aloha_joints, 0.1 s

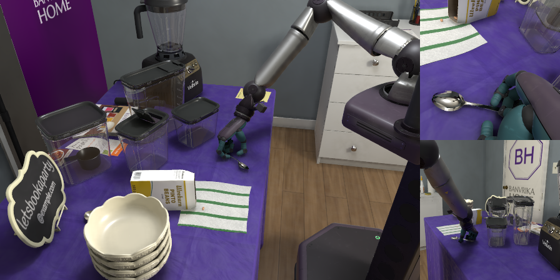R joints -2 77 46 94 -20 13 -36, 365 390 0, -35 6 -94, 23 97 -2, 13, tips 17 27 107, 18 67 107, 6 43 74, -10 40 66, -22 39 60. Torso joints 700. Camera -419 990 745, 70 -45 -56, -55 -83 -2
[-0.027, 1.348, 0.811, 1.644, -0.354, 0.233, -0.630, 0.13, 0.017, 0.027, 0.107, 0.018, 0.067, 0.107, 0.006, 0.043, 0.074, -0.010, 0.040, 0.066, -0.022, 0.039, 0.060, 0.700]

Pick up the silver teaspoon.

[0.033, 1.333, 0.783, 1.753, -0.290, 0.082, -0.546, 0.13, 0.017, 0.027, 0.107, 0.018, 0.067, 0.107, 0.006, 0.043, 0.074, -0.010, 0.040, 0.066, -0.021, 0.039, 0.060, 0.700]
